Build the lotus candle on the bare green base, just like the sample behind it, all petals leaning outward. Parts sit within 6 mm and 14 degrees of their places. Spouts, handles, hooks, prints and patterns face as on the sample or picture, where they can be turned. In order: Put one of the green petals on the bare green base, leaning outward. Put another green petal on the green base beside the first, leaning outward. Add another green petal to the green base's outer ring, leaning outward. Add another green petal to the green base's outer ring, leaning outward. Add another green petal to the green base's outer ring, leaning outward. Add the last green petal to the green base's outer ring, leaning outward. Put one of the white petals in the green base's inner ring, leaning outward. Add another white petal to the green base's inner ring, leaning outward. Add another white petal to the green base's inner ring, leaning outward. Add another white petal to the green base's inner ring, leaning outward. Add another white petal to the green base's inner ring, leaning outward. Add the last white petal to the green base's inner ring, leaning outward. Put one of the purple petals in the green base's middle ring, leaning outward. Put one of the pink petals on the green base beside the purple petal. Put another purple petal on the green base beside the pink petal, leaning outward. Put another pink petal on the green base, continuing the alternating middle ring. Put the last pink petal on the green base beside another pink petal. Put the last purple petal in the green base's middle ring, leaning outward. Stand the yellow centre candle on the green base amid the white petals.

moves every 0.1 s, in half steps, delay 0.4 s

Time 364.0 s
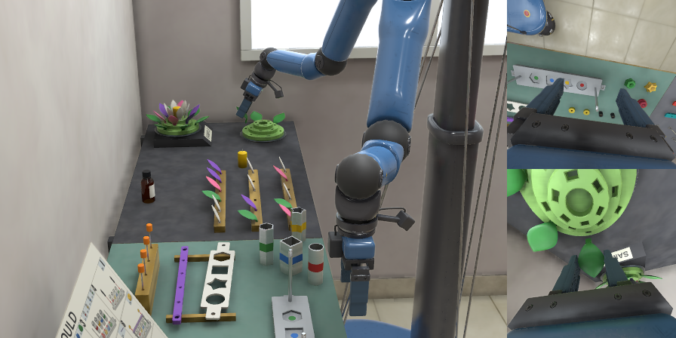C524 R485705845455588511476500403043e556636774 L540674511500600500502500400094e565631585

R499508498497502495500
R500510500
R502512499499500498500
R500514500
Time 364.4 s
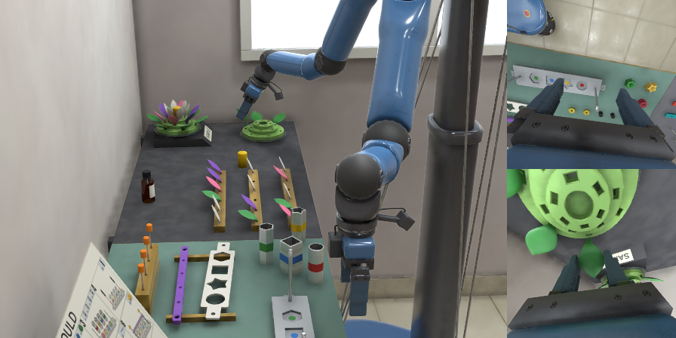C524 R485706845455588511476500403043e556636774 L540674511500600500502500400094e565631585

R500512500
R500510500
R500508500
R500508500
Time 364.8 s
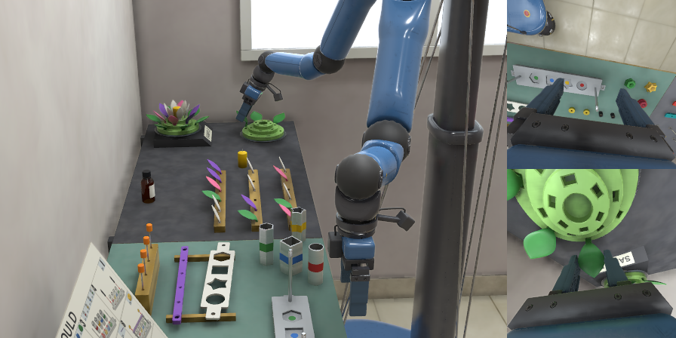C524 R485708845457590510475499403043e555635775 L540674511500600500502500400094e565631585

R502510499
R502510499501500497500
R502512499
R502514499498500497500
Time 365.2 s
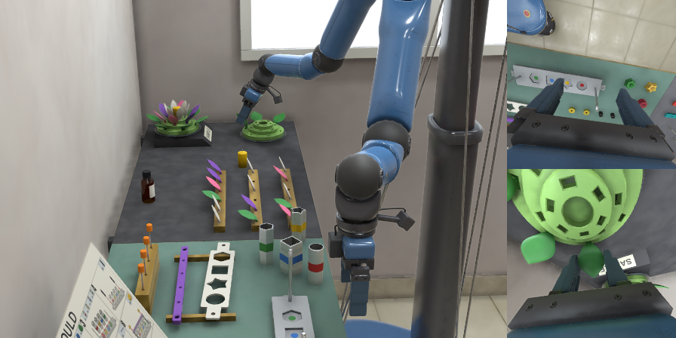C524 R485710845457590510475499403043e554635776 L540674511500600500502500400094e565631585

R502516499
R502518499
R503518498498500497500
R503516498498500492500
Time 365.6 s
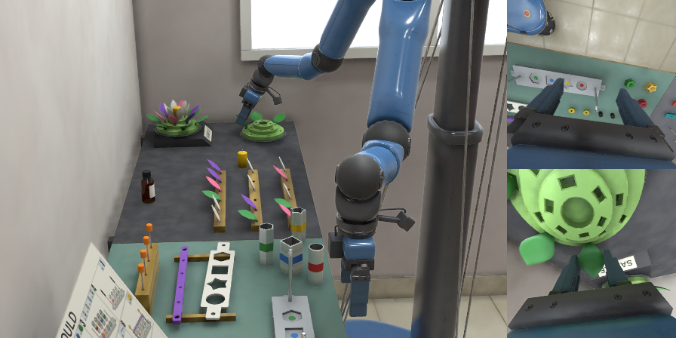C524 R485711845458590511476500403043e554634776 L540674511500600500502500400094e565631585

R503514498497502488500
R503510498496502486500
R503508498495500487500
hold
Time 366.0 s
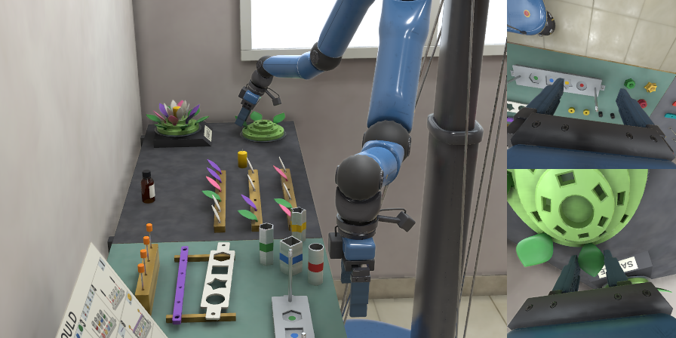C524 R484712845458590510476500403043e553633778 L540674511500600500502500400094e565631585

R505506497500500496500
hold
hold
R502506499497500490500
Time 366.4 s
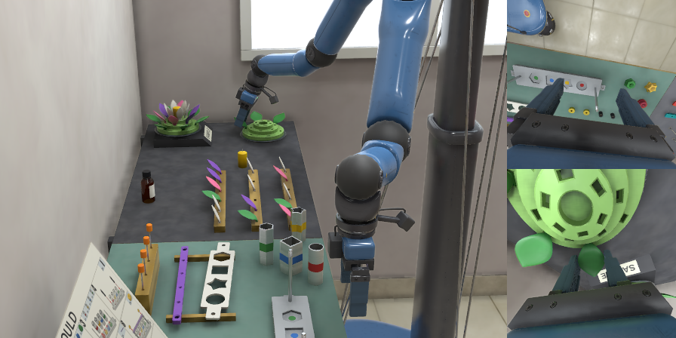C524 R484713845466594509475500403043e549631780 L540674511500600500502500400094e565631585

R497504499497500483510
R496504500497500488500
R498502501499500494500
hold
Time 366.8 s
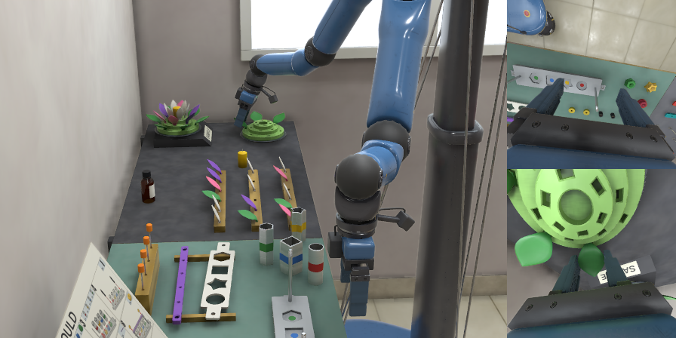C524 R484713845467594509475500403043e549631780 L540674511500600500502500400094e565631585

hold
hold
hold
hold
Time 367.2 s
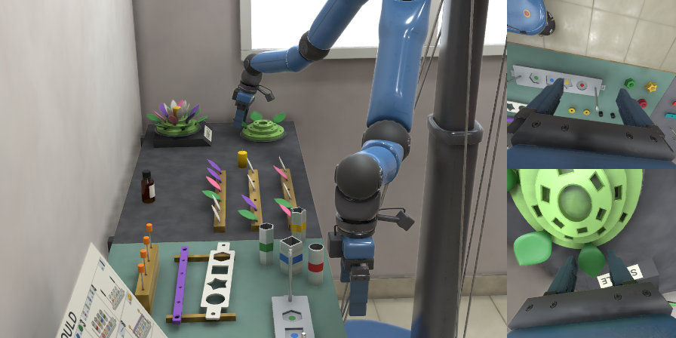C524 R483714845475597507476501403053e544627783 L540674511500600500502500400094e565631585

hold
hold
R500480500
R500458500500500500504
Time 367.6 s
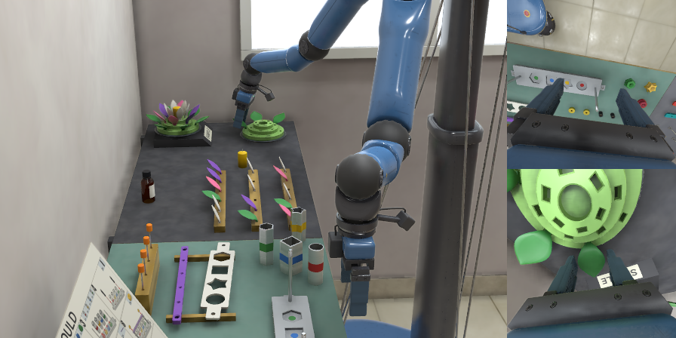C524 R483714845475597507476501403053e544627783 L540674511500600500502500400094e565631585

R502430499
R501408495
R504408479499498498500
R508424455498496497500
R517450423498496497500
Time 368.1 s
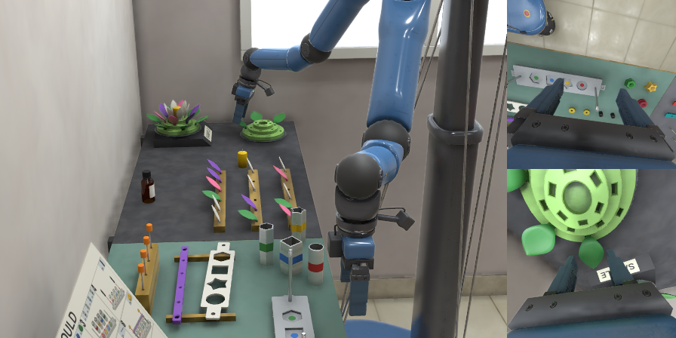C524 R483708845475597507476501403053e546629782 L540674511500600500502500400094e565631585

R521472394497494495500
R525488378499494494500
R525496374500494496500
R527502373497494495500
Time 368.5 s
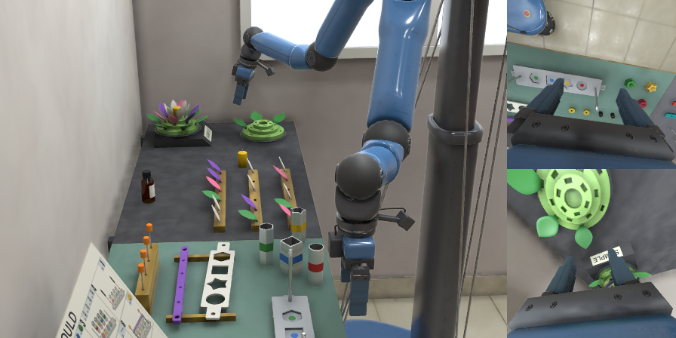C524 R484689839476597507477501403057e550633775 L540674511500600500502500400094e565631585

R528504374497494495500
R525504374497494495500
R525502374497494495500
R528502374497494495500
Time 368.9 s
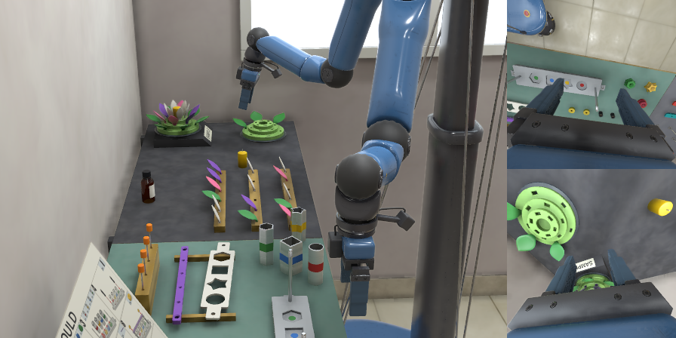C524 R490686812480598505481502402057e559642759 L540674511500600500502500400094e565631585

R528502374497494495500
R525502374499494494500
R525502374500494496500
R526502375498492497500
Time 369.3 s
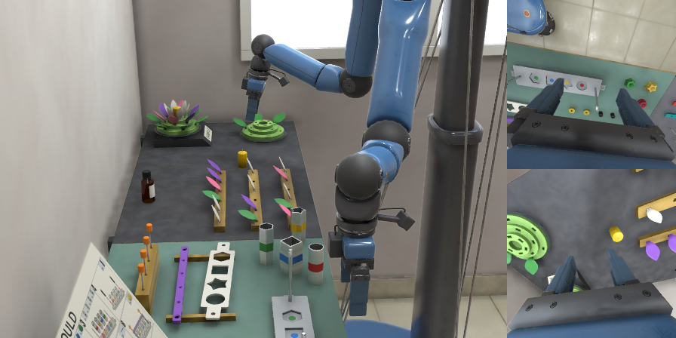C524 R496686784483599503486501401057e572645745 L540674511500600500502500400094e565631585

R526502375497492495500
R525502374497494495500
R525502374497494495500
R527502373497494495500
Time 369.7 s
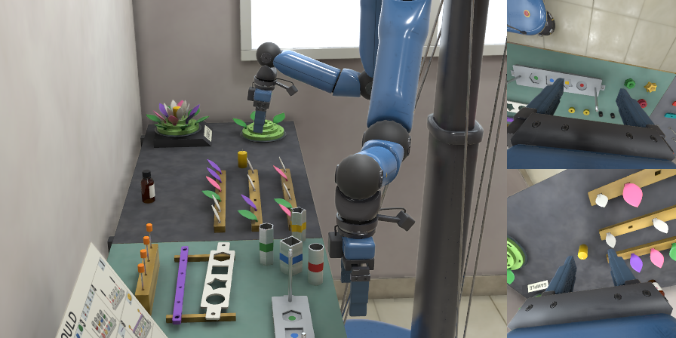C524 R501686757487599503490502401057e584645739 L540674511500600500502500400094e565631585

R528504374497494495500
R528504374499494494500
R525502374499494494500
R523510375497494495500
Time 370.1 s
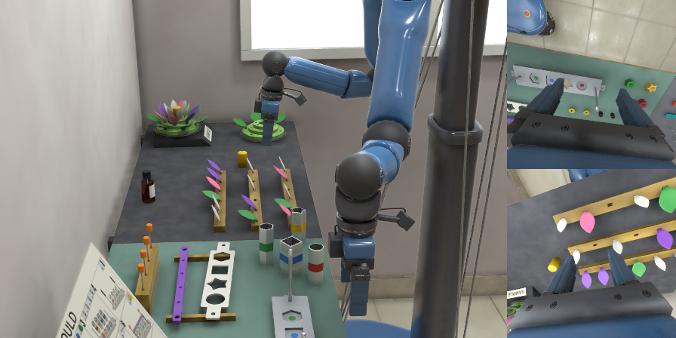C524 R507686729490599502495501400057e590645742 L540674511500600500502500400094e565631585

R523524382497494495500
R520546412497494495500
R513562443498496497500
R507560473498498497500
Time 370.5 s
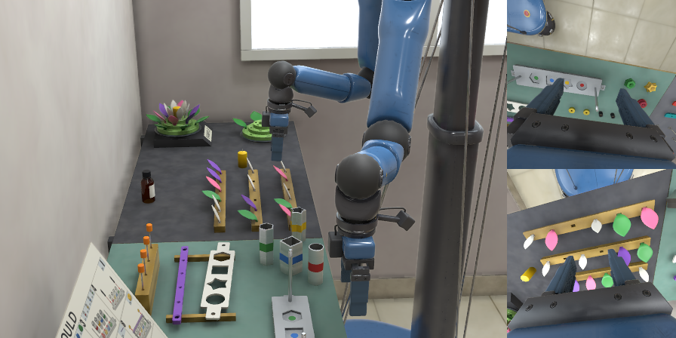C524 R513687702494600502499502400057e584645743 L540674511500600500502500400094e565631585

R501548490
R500526500
hold
hold
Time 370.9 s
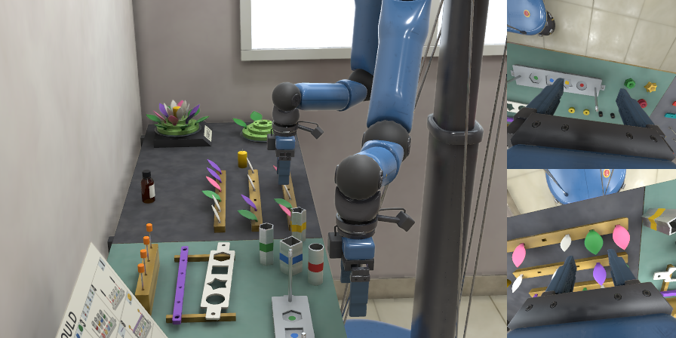C524 R516697685497600501503501400057e577646739 L540674511500600500502500400094e565631585

hold
hold
R501518497
R501536497501498502500
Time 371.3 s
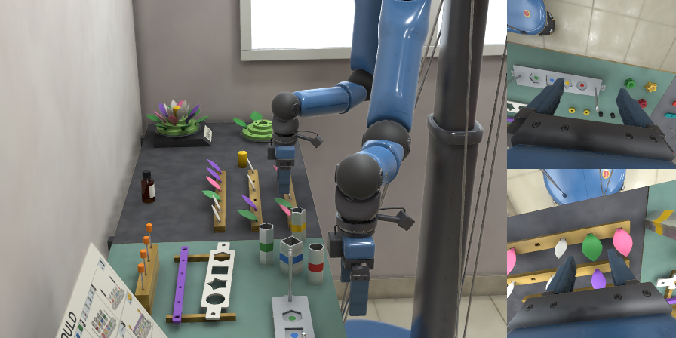C524 R516702685497600500503500400057e577646739 L540674511500600500502500400094e565631585

R500546500
R500550500
R500540500
R500526500
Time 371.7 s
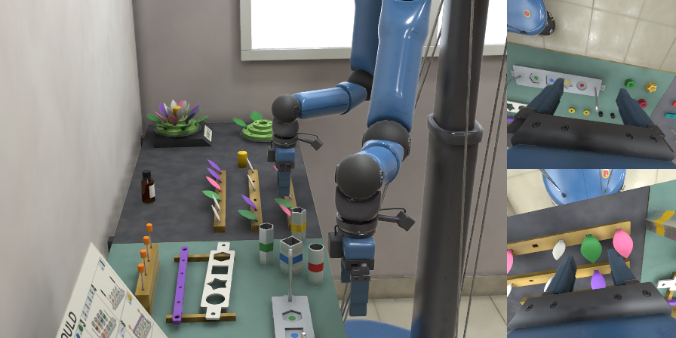C524 R516705685497600500503500400057e577646739 L540674511500600500502500400094e565631585

R500512500
hold
hold
R500498500500500500494
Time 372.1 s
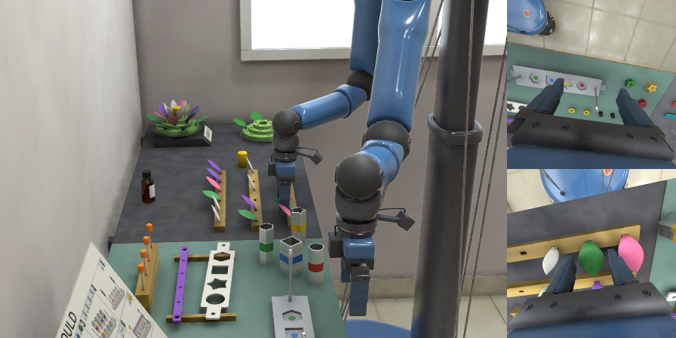C524 R516714685497600501504501400057e576646738 L540674511500600500502500400094e565631585

hold
R500500500
hold
R501500502500500500494
R501500502500500500493
hold
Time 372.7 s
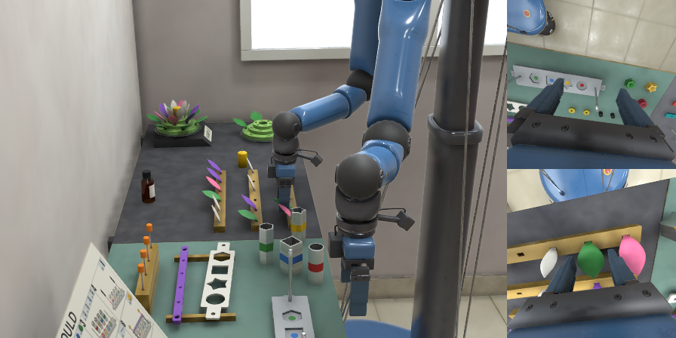C524 R516715685497600501504501400057e576646738 L540674511500600500502500400094e565631585

hold
R500500500498500501494
hold
R500500500500500500500
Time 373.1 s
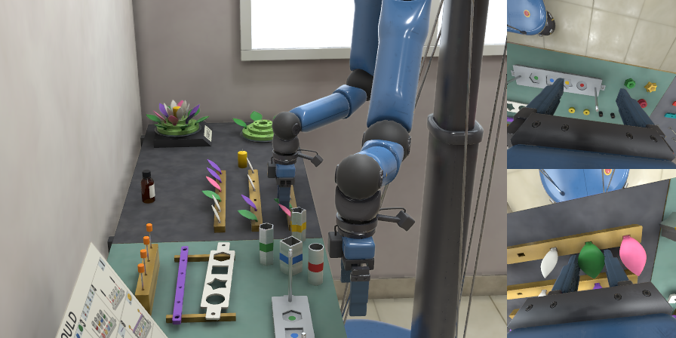C524 R516715685497600501504501400045e576646738 L540674511500600500502500400094e565631585

hold
R500500500500500500494
hold
hold
R500484500
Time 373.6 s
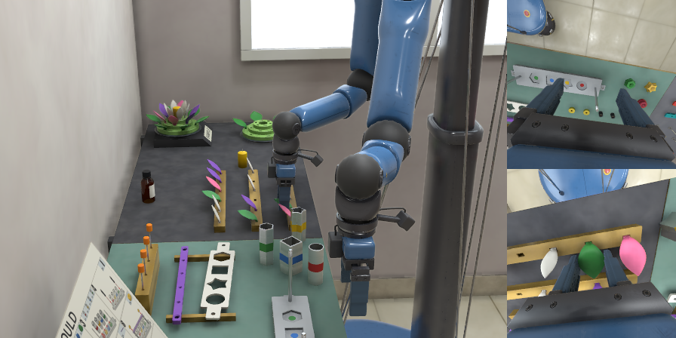C524 R516715685496600500504500400043e577646738 L540674511500600500502500400094e565631585

R500466500
R500442500
R500420500500498500500
R497408507501494502500
R495406519500488504500
R490424550500486504500
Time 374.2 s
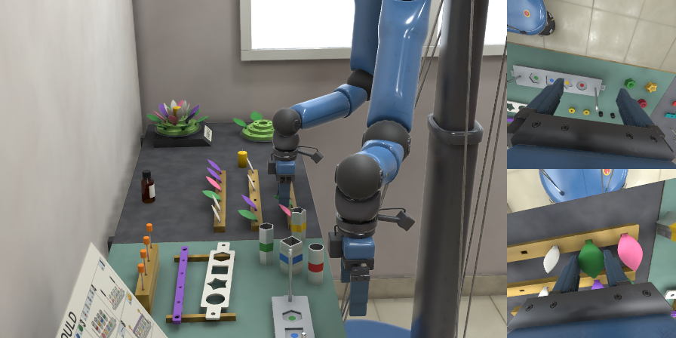C524 R516712685496600500504500400043e577646739 L540674511500600500502500400094e565631585

R484450584501486506500
R482474606500484507500
R480490619500482507500
R478498624500484507500
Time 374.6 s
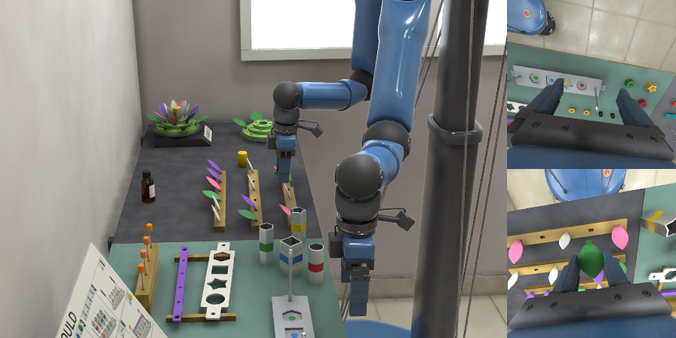C524 R516693686494600499509500400043e578646740 L540674511500600500502500400094e565631585

R478502624501484509500
R477502623501482509500
R477500623500482507500
R477500623500484507500
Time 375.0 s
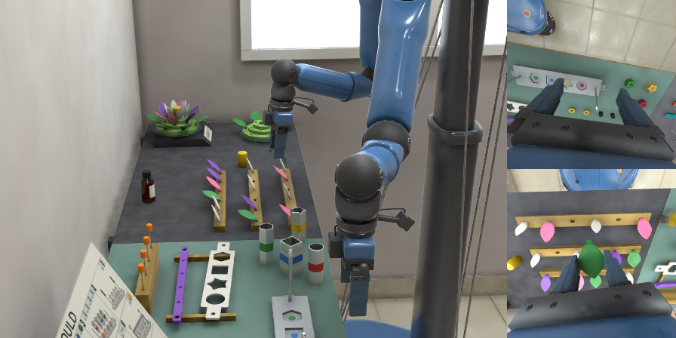C524 R512685708490599497521499402043e587645745 L540674511500600500502500400094e565631585

R476500624500484507500
R477500625500482507500
R478502624500482507500
R478502624500482507500
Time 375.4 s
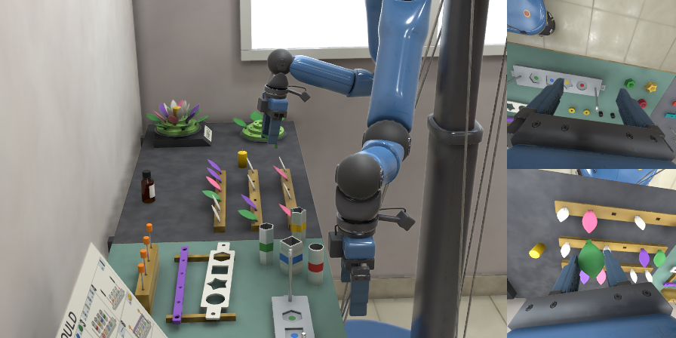C524 R507685735485599494533499406043e594644741 L540674511500600500502500400094e565631585

R478500624499484505500
R478500624497484507500
R477500623497482507500
R477500623497482507500
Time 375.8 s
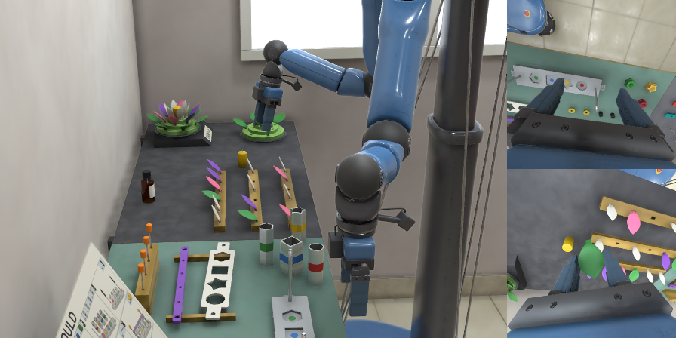C524 R502685761480598490545500411043e586645738 L540674511500600500502500400094e565631585

R478500624497484507500
R480502623497484507500
R481510616498484504500
R484530598498484504500
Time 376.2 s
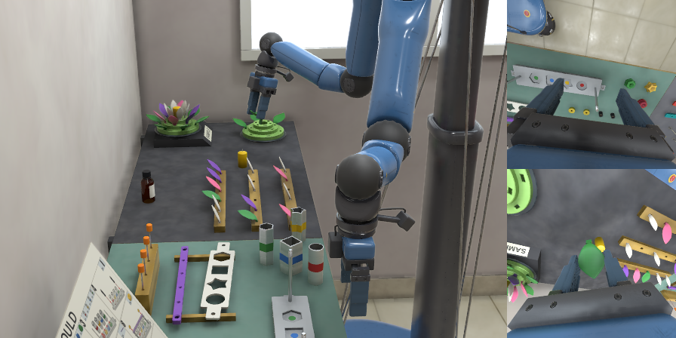C524 R497685788477596484557500418043e571645747 L540674511500600500502500400094e565631585

R488550577499486505500
R493568544499492503500
R498574515501496502500
R499562503501498502500
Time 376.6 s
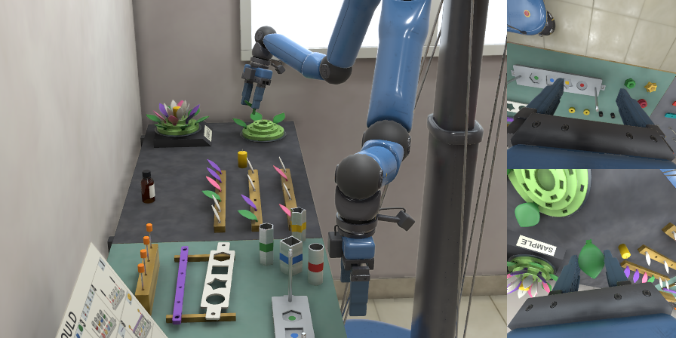C524 R493687815476594477567499426043e558639766 L540674511500600500502500400094e565631585

R500540500
R500520500
hold
hold
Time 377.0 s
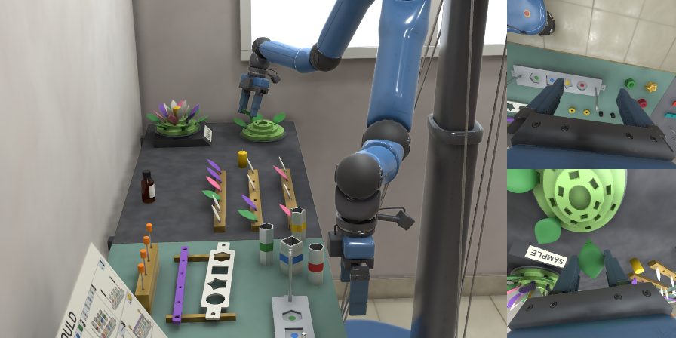C524 R491700826475593474573500431043e552634777 L540674511500600500502500400094e565631585

hold
R501502497501500497500
R501506497503500493500
R500510500
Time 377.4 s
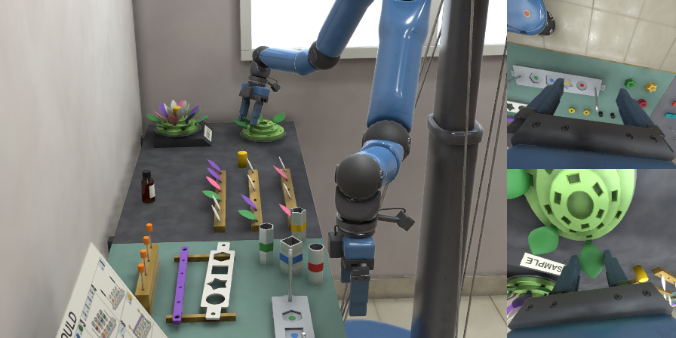C524 R491706826475593474573500431043e552633778 L540674511500600500502500400094e565631585

R500512500
R500514500
R500512500
R500510500
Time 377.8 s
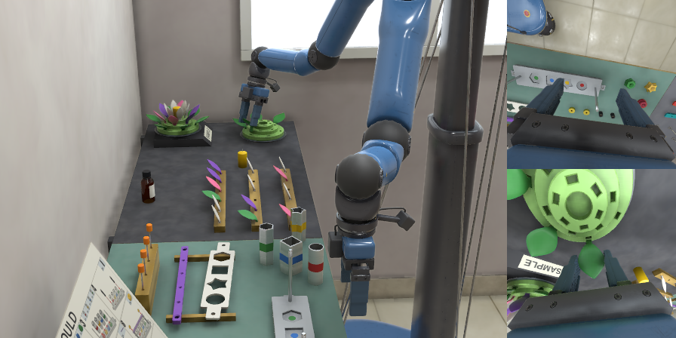C524 R491707825478594475573499431043e551633778 L540674511500600500502500400094e565631585

R500508500
R502508499
R502510499
R502510499
